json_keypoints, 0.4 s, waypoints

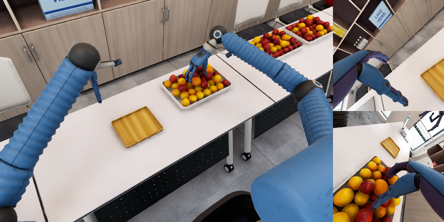R 784 -381 847, 0 0 -100, 0 100 0, 90, tips 15 -14 142, 24 92 142, 6 91 142, -8 31 71. L 782 163 1039, 0 0 -100, -100 0 0, 116, tips 15 27 139, 24 -111 142, 6 -111 142, -9 -31 71. Camera 127 282 1659, 52 -37 -77, -55 -84 4
{"right": {"points": [784.4, -380.8, 967.0, 784.3, -436.2, 847.1, 784.3, -325.9, 846.9], "thumb": [15.0, -14.1, 141.8], "index": [23.9, 91.6, 142.3], "middle": [6.2, 90.8, 142.1], "ring": [-8.2, 31.1, 70.6]}, "left": {"points": [782.8, 162.7, 1158.9, 714.4, 162.8, 1039.0, 850.6, 162.9, 1038.7], "thumb": [15.2, 27.1, 138.7], "index": [24.0, -110.8, 142.2], "middle": [6.0, -110.9, 142.1], "ring": [-9.1, -31.4, 70.8]}}

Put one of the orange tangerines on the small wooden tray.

{"right": {"points": [783.8, -380.0, 944.3, 783.7, -430.3, 824.4, 783.7, -330.1, 824.2], "thumb": [15.0, -7.4, 141.3], "index": [24.1, 88.5, 142.3], "middle": [6.2, 88.1, 142.1], "ring": [-8.6, 31.4, 69.7]}, "left": {"points": [782.6, 162.9, 1158.9, 714.3, 162.9, 1039.0, 850.5, 163.1, 1038.8], "thumb": [15.2, 26.8, 138.8], "index": [24.0, -110.9, 142.2], "ring": [-9.0, -31.4, 71.2]}}
